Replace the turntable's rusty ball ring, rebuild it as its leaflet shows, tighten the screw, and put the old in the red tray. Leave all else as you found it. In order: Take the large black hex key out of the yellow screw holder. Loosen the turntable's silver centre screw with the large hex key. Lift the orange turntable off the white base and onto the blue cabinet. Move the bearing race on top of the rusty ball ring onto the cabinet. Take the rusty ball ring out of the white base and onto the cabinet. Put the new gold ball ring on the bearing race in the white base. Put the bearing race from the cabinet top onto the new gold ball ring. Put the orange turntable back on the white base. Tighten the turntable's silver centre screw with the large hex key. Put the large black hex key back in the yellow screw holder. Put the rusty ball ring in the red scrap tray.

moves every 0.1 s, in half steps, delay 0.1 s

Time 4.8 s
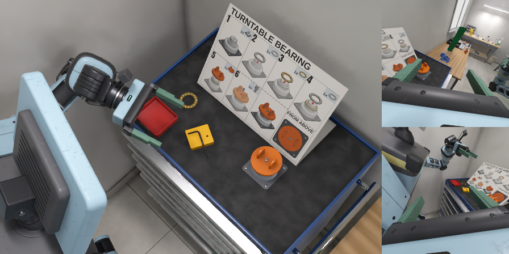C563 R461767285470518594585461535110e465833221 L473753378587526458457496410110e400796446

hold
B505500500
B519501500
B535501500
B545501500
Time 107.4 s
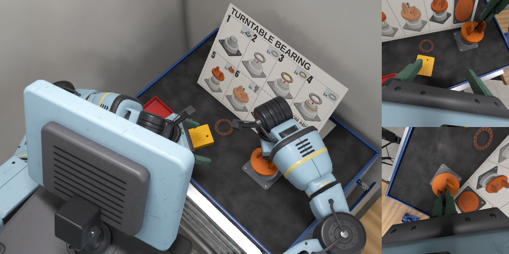C563 R534800380500600500506500600005e562753309 L489805390557581516527500404106e393783415

R502504504502616500500e500492500
R504504504502616500500
R504504502502616498500
R504504502502616498500
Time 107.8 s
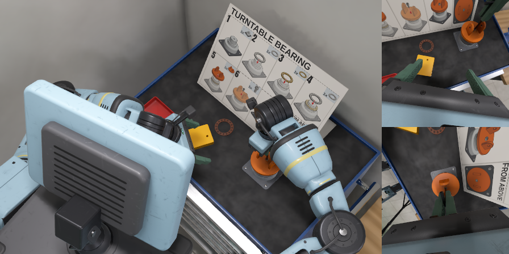C563 R534800381500600500579500561005e561752310 L489805390557581516527500404106e393784415

R504504500502616498500
R504504500502618500500
R504504498502618500500e500494496
R504504498502616500500
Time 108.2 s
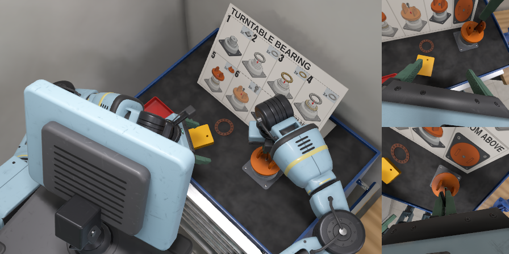C563 R535800381500600500598500481005e561752310 L489805390557581516527500404106e393784415

R504504496502616498500
R502504496500616498500
R502504496500616500500
R502504496502616500500e502492496
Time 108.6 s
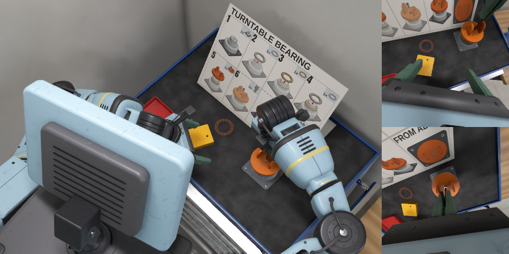C563 R536800381501600500541499409005e562751309 L489805390557581516527500404106e392783415

R500504496502616500500
R498504496502616498500
R498504496500608498500
R498504498500568500500
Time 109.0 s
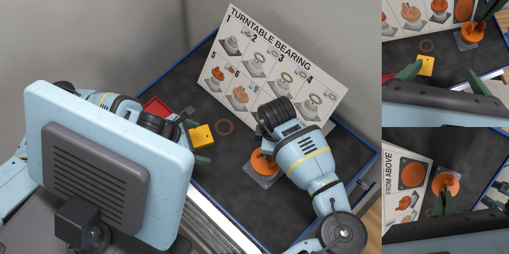C563 R536800380500600500468500405005e562749308 L489805390557581516527500404106e393783415

R500504500500526502500
R500504500
hold
R500504500500498500500
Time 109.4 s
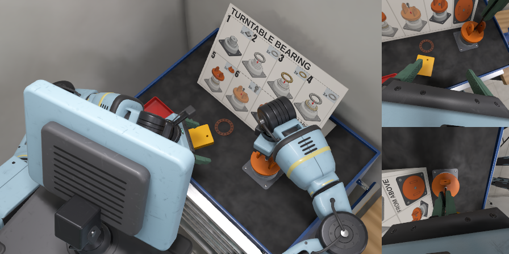C563 R536800380500600500440499420005e562749308 L489805390557581516527500404106e393783415

R500502500500488500500
R500498500500478500500
R500492500
R500488500500486500500
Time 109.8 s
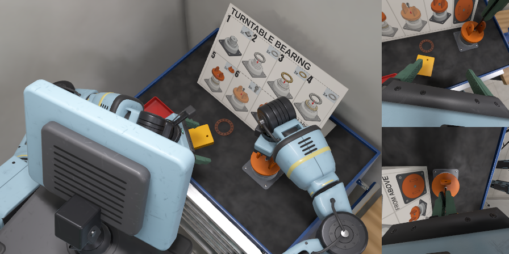C563 R536800380500600500447500415005e562749308 L489805390557581516527500404106e393784415

R500490502498450500500
R502494504498408500500
R502498506498386500500
R500500506498382502500e498500504
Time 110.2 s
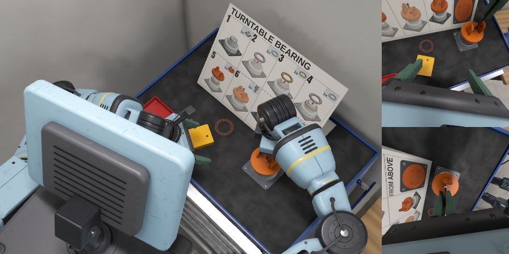C563 R536798380500600499481499402005e562749309 L489805390557581516527500404106e393783415

R498502504498382502500
R498500502500384500500
R498502502500382500500
R498502502498382500500
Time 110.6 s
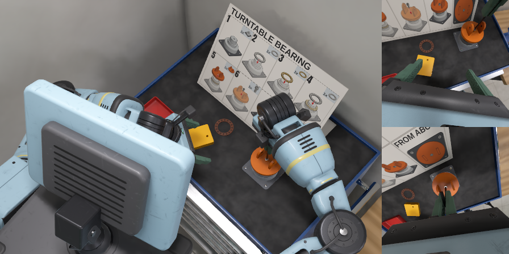C563 R535798381500600500563500422005e562750309 L489805390557581516527500404106e393783415

R496500504498382500500
R496498502498382502500
R496500500498382502500
R496502498498382500500
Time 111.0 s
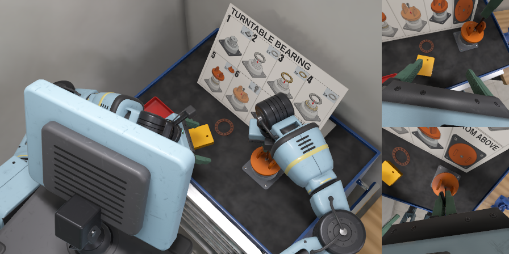C563 R535798382500600500600500499005e561751310 L489805390557581516527500404106e393783415

R496502498498382500500e500498500
R496500498498382500500
R496500498498382502500
R498502496498382502500
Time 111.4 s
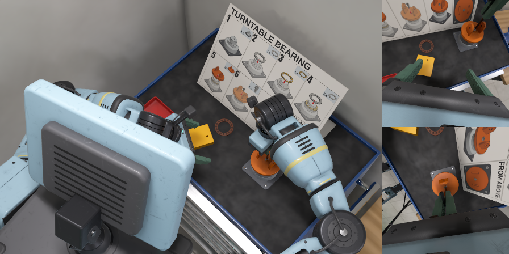C563 R534798381500600501557499582005e562752310 L489805390557581516527500404106e393783415

R500500496498384502500
R500500496498382500500
R500500496498382500500
R500500496498382500500
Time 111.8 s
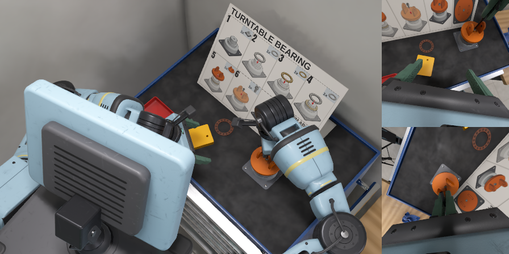C563 R534799380500600501473499596005e562753309 L489805390557581516527500404106e393783415

R502500496498382500500
R502502496498382500500
R504502498498382500500e500498498
R504500500498390500500
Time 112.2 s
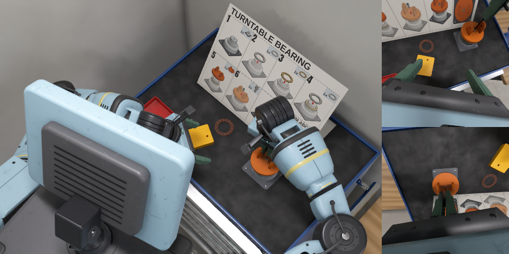C563 R534799379500600500409500542005e562754309 L489805390557581516527500404106e393783415

R502500500498432500500
R500506500498474500500
R500510500
R500512500
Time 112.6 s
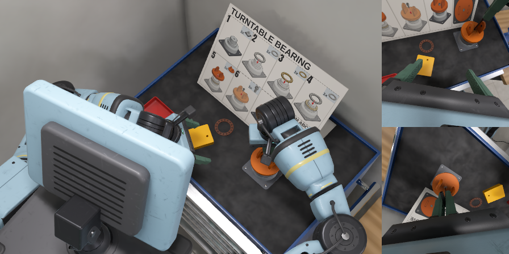C563 R535799379500600500400500501005e562754309 L489805390557581516527500404106e393783415

hold
R500504500
hold
hold
R498504500502548500500
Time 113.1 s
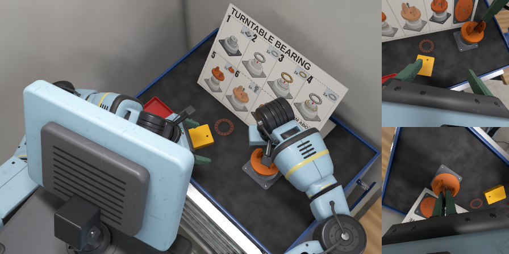C563 R535800379500600500400500501005e562755309 L489805390557581516527500404106e392783415

R496504502502594500500
R496504502502612500500
R498504504502616500500e500496502
R498504504502618500500
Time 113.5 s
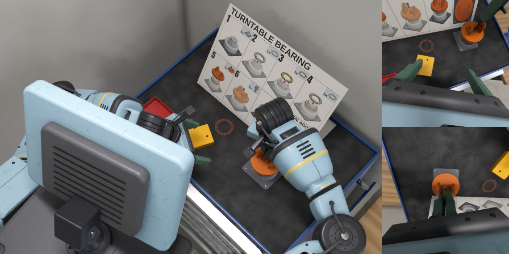C563 R534801380500600500428500569005e562754309 L489805390557581516527500404106e393783415

R498504504502620500500
R500504504502622500500
R500504504502622500500
R502504504502622498500e498494502
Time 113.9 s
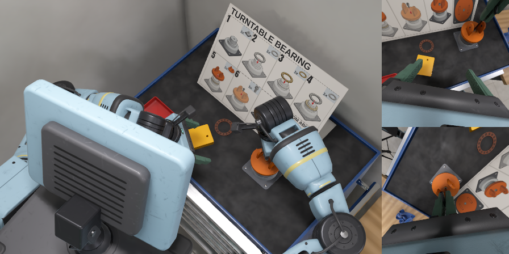C563 R534801380500600500496500600005e562754309 L489805390557581516527500404106e393784415

R502504504502622498500
R504504504502622498500
R504504504502622498500
R504504502502622498500
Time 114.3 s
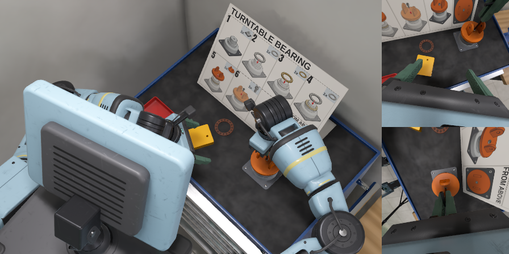C563 R534801381500600500575500566005e561753310 L489805390557581516527500404106e393783415

R506504500504622498500e502494498
R506504500504622500500
R506504500502620500500
R504504498500622498500
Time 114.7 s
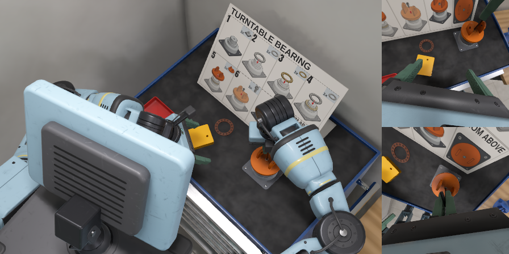C563 R535801381500600500598500482005e562753310 L489805390557581516527500404106e393784415

R504504498502622498500
R504504496502622498500e502492494
R504504496502620500500
R502504496502620500500
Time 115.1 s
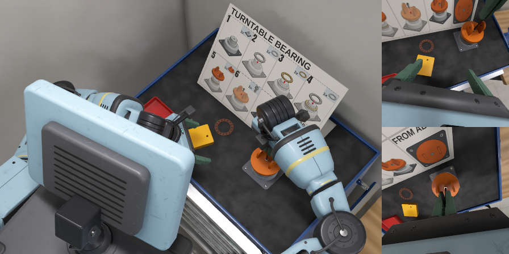C563 R536801381500600500548500412005e562752309 L489805390557581516527500404106e393784415

R500504496502622498500
R500504496500620498500
R498504496500614500500e500492496
R500504496502582500500
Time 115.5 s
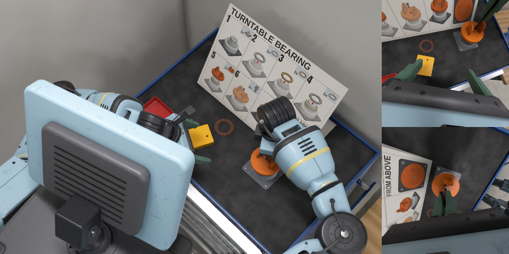C563 R536801380500600499464500407005e562751309 L489805390557581516527500404106e393784415

R500504498500536500500
hold
hold
R500502500500490500500
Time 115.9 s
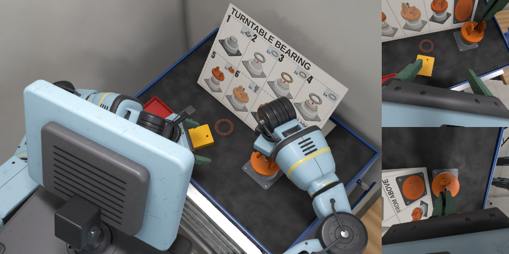C563 R536801380500600500441499419005e562750308 L489805390557581516527500404106e393783415

R500498500500480500500
R500492500500482500500
R500488500500484500500
R500488502498450500500
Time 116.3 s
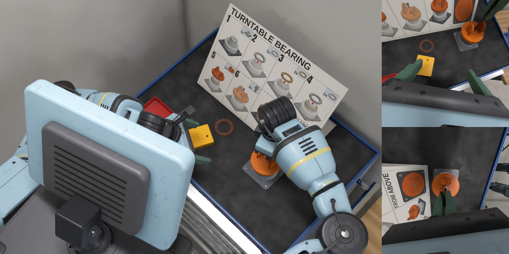C563 R536800380500600500450500414005e562750308 L489805390557581516527500404106e393783415

R502494504498408500500
R500500504498388500500
R500502504498384500500
R500500504498382500500
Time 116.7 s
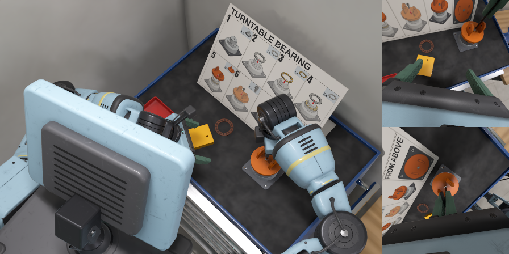C563 R536799380500600499514499401005e562750309 L489805390557581516527500404106e393783415

R500500504498382502500
R498502504498384502500
R496502504498382502500
R496500502500382500500
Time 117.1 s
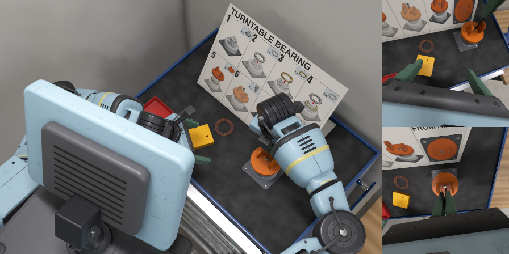C563 R535799381500600500584499446005e561752310 L489805390557581516527500404106e393783415

R496500500500382500500e500498500
R496500500498382502500
R496500500498382502500
R496502498498382502500
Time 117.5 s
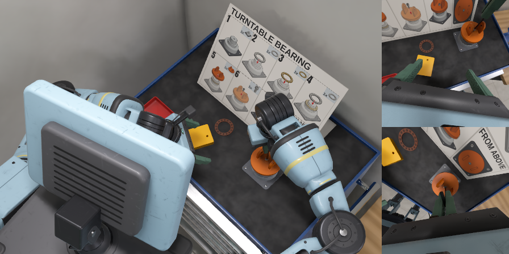C563 R534799381500600500591500541005e561752310 L489805390557581516527500404106e393783415

R496500498498382500500
R498500498498382500500
R498500496498382500500
R498502496498382502500
